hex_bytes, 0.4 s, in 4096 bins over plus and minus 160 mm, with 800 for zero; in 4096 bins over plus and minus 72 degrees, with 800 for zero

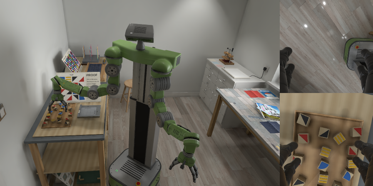R -635 977 1331, -3 97 -22, -95 -9 -28, 109, tips 18 -62 147, 18 62 147, -18 62 147, -18 -62 147. L 305 953 745, 0 100 0, -84 0 54, 126, tips 18 74 147, 18 -74 147, -18 -74 147, -18 74 147. Base. Camera 1094, 3 50 86, 100 -5 0

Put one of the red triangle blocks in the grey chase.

83189E85680F7D876657A8008658028007458008007458008008BB800800800800800800800000800800800800800800800800800800800800800800800
